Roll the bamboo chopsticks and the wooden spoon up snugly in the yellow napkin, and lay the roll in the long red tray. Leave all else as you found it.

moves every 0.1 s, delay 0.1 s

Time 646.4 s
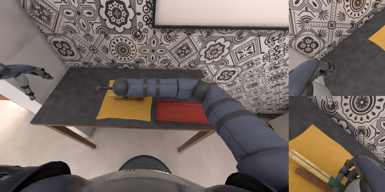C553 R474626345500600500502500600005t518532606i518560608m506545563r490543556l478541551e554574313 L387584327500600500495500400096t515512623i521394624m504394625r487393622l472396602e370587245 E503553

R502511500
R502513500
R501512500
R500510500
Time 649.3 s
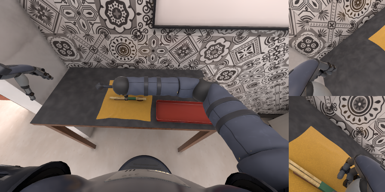C553 R474622345500600500502500600014t517526607i517567608m506543574r490541566l478539559e555573313 L387584327500600500495500400096t515512623i521394624m504394625r487393622l472396602e370587245 E503553

hold
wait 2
Li501500500r500508501l500501501
Li502500500m501500500r500538496l502520507
Lm502500500r502563471l505552498
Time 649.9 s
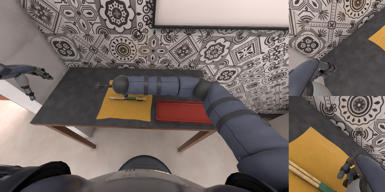C553 R474622345500600500502500600014t517526607i517567608m506543574r490541566l478539559e555572313 L387584327500600500495500400096t515512623i522395624m504394625r487399622l472397603e370587245 E503553

Li502500500r502553450l507562471
Lr502526452l505541452
Lr501504473l502513464
Ll500500483
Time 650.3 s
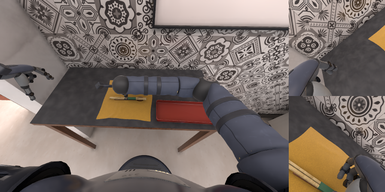C553 R474622345500600500502500600014t517526607i517567608m506543574r490541566l478539559e555572313 L387584327500600500495500400096t515512623i524395624m506394625r490460569l478462565e370587245 E503553

hold
Rt500500501i500501502m500500501 Lr500500499l500499497
Rt501494509i500509511m499501512
Rt502481517i500523517m498514534
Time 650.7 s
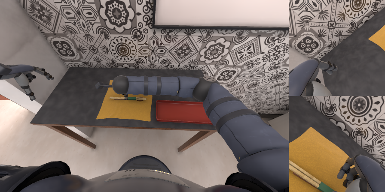C553 R474622345500600500502500600015t517526608i517568610m506543575r490541566l478539559e555572313 L387584327500600500495500400096t515512623i524395624m506394625r490460567l478461560e370587245 E503553

Rt501470515i504532513m499544547
Rt499470507i505524505m501558537
Rt497482500i506511500m502546516
Rt497491498i504505498m502525501 Ll501500500
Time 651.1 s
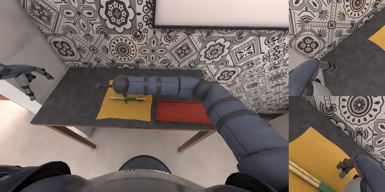C553 R474622345500600500502500600094t517491624i522603625m506597626r490541566l478539559e555572313 L387584327500600500495500400096t515512623i524395624m506394625r490460566l478461560e370587245 E503553

Ri502503499
hold
R501499499500499500500t500509501i500496500m500495500 L501500500t500495501i500508501m500505500
R502499497500497500500t500517501i500489500m500487500 L504502499500503500500t500488501i500515501m500512500
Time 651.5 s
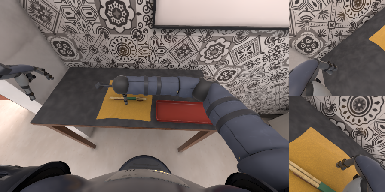C553 R474622345500600500502500600096t515488623i523604625m507606625r490541566l478539559e555572313 L387584327500600500495500400096t515512623i524395624m506394625r490460566l479461560e370587245 E503553

R504499495500494500500t500516501m500487500 L508505498500507500500t500488501i500514500m500512500
R507500492500489500500t500513500i500494498m500488500 L514509497500511500500t500487500i500511500m500512500
R509499489500485500500t500514500i500492499m500488500 L519512496500515500500t500488500i500512500m500512500
R511499487500483500500t500512500i500488500m500488500e525493500 L522514496500517500500t500487500i500513500m500512500
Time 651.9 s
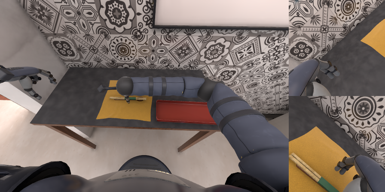C553 R477621342500600500489500599068t515508624i523591625m507590625r490541566l478539559e559572313 L392587326500600500482500402071t515497624i524413625m506409625r490460566l479461560e371589244 E503553

R511499487500482500500t500506500i500487500m500488500e526493499 L523515496500518500500t500487500i500510500m500512500
R511499487500482500500t500503500i500495500m500495500 L523515496500519500500t500496500m500505500
R511499486499482500500t500502500i500495500m500495500 L523515496500519500500t500497500m500505500
R511499486499482500500t500504500i500498500m500498500 L523515496500518499500t500497500m500503500
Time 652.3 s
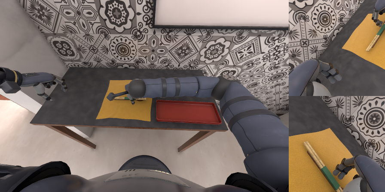C553 R481621336500600501463500593047t515517624i523579625m507578625r490541566l478539559e570570313 L402593324499600500455500411047t515485624i524425625m506421625r490460566l479461560e373592243 E503553

R511499486500482500500t501517497i500491499m500491498r500500498l501500498 L523515495500518499500t500492499i499505499m500505499r500500499l500500499
R511499486500482500500t500505500i500497500m500497500r500499500l501500500 L523515495500518500500t500498500i499500500m500502500r500500499
R511498486499482501500t500496500i501500500m500501500r500500501 L523515496500518500500t500492499i500503499m500505499
R511498487499482501500m500504501e521490494 L523515496500519500500t500502500i501497500m501499500r500500501
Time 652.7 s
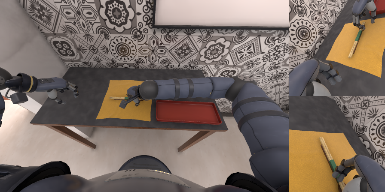C553 R486620330500600500439500579031t516526624i523573625m507572625r490540565l479539559e581568310 L412600322500600500432500426039t515480624i523427625m506425625r490460566l479461559e374595243 E503553

R511499487500483500500i500502500 L523515496500519500500r500500501
R511499487500482500500 L522514496500518499500
R511499486500482500500 L522514495500518499500
R511498486500482500500 L523515495500518500500
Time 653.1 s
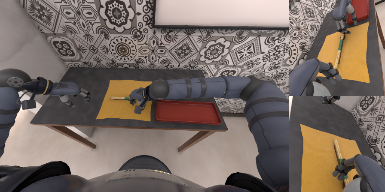C553 R491620324500600500420500559042t515518624i524575625m507575625r490540566l479539559e590565307 L422607320500600500414500448041t515481624i524425625m507425625r490460566l479461559e375595246 E503553

R511499486499482500500 L523515496500518500500
R510499487499482500500 L523515496500518500500
R510499487500482500500 L522515496500518499500
R510499487500483500500 L521514496500518499500
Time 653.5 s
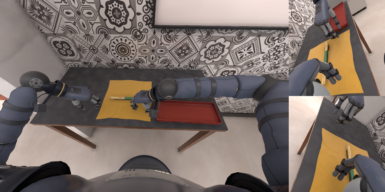C553 R496619317500600500405500532042t515518624i523575625m507575625r490540566l479539559e598560304 L433614318500600500403500478042t515481624i524425625m507425625r490460566l479461559e377597252 E503553

R510499488500485500500e508489496 L520512496500516500500
R507499492500489500500 L515509497500512500500
R504500495499493500500 L509506498500507500500
R502500498 L504503499500503500500
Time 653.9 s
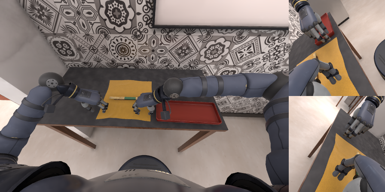C553 R499619314500600501401500516042t515518624i523575625m507575625r490540566l479539559e601557302 L440618317500600500400500496042t515481624i524425625m507425625r490460566l479461559e379599256 E503553

hold
R500500500500500500500
hold
L500500500
R500504499 L500504500
R500509499 L500509500
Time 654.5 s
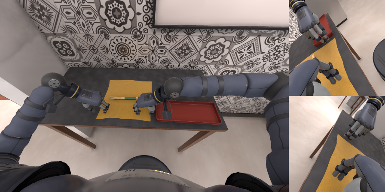C553 R499619314500600500401500514042t515518624i523575625m507575625r490540566l479539559e601557302 L440619317500600500400500497042t515481624i524425625m507425625r490460566l479461559e380599257 E503553

R500514499 L500514499
R499518499 L499518499
R499520498 L499519499e505507491
R500518499 L500518499
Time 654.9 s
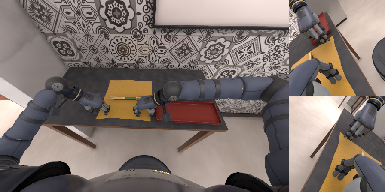C553 R499624313500600500401500514042t515518624i523575625m507575625r490540566l479539559e601561302 L440624317499600500400499497042t515481624i524425625m507425625r490460566l479461559e380601254 E503553

R501514500 L500514500
R501510500 L500510500
R500506500 L500506500
R500504500t500505500i500496500m500495500 L500504500t500496501i500504501m500504501
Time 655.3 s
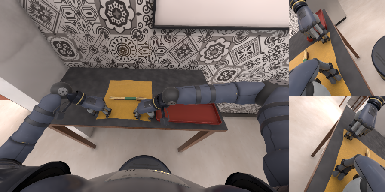C553 R499631313500600500401500514042t515518624i523575625m507575625r490540566l479539559e600565302 L440631317500600500400500497042t515481624i524425625m507425625r490460566l479461559e382603252 E503553

R499504500 L501504500
R498504501i500496500 L502504500t500495500m500504500
R497504501t500505500i500496500m500495500 L502505500t500494500i500506500m500505500
R497504501i500496500 L502505500t500493500i500506500m500505500
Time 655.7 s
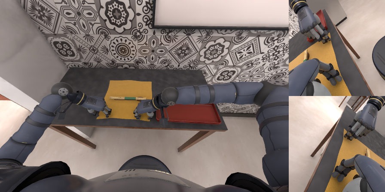C553 R498631313500600500401500514037t515519624i523572625m507571625r490540566l479539559e599565303 L440631317500600500400500497037t515480625i524428626m507428625r490460566l479461559e382604253 E503553

R497504501i500496500m500496500 L502505500i500506500m500505500
R497504501t500505500i500496500m500495500 L502505500t500493499i500506500m500505500
R497504501i500496500 L502505500t500491499i500507500m500505500
R497504501t501506500i500496500m500495500 L502505500i500507500m500505500
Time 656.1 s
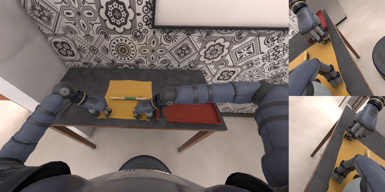C553 R497631313500600500401500514030t514521624i523567625m507565625r490540566l479539559e598565303 L442631317500600500400500497025t515475625i524434626m507435625r490460566l479461559e383604253 E503553

R497503501t501506500i500496500m500495500 L502504500t500495500i500501500m500505500
R497503501t501506500i500496500m500495500 L501504500t500496500m500505500
R497503501t500506500i500496500m500495500 L501504500t500496500m500505500
R497503501t500507500i500496500m500495500 L502503500t500495500m500506500
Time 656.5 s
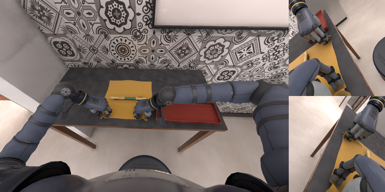C553 R496631314500600500401500514021t515524625i524562625m507559625r490540566l479539559e597565304 L443631317500600500400500497014t515469625i524438625m507441626r490460566l479461559e383604254 E503553

R497503501t500507500i500495500m500495500 L503503500t500494500m500506500
R497503501t501508499i500495500m500495500 L504503500t500492499m500506500
R497503501t501508499i500495500m500495500 L504503500t500491499m500506500
R497502501t501508499i500495500m500495500 L503503501t500491499m499506500
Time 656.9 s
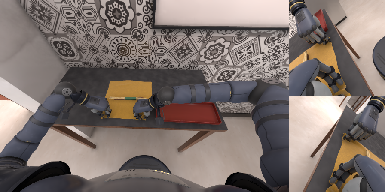C553 R495631314500600500401500514012t514529625i524557625m507553625r490540566l479539559e596565304 L444631317499600500400499497010t515468626i524437626m507447626r490460566l479461559e384605254 E503553

Ri500495500m500495500 Lt500493499
Rt500505500i500495500 L501502500t500491499
Rt500504500i500495499 Li500501500m500502499
Rt500505500i500495499 Lt502479492i498509497m499510494r500500498l500500499
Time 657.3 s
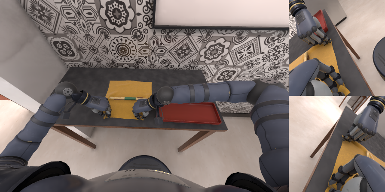C553 R494631314500600500401500514000t515535625i524551626m507548626r490540566l479539559e596566305 L445631317499600500400499497005t514463626i524436626m506451627r490460566l479461559e384605255 E503553

Rt500507500 Lt504464482i497517494m498517489r500500497l500500497
Rt501512496i498495498m499493497r500500499 Lt506456474i497520492m497523485l501500497
Rt503528488i495487494m498486492r500500497l500500498 Lt505459475r500500497
Rt505541477i492480490m496479487 Lr500500497l501499498
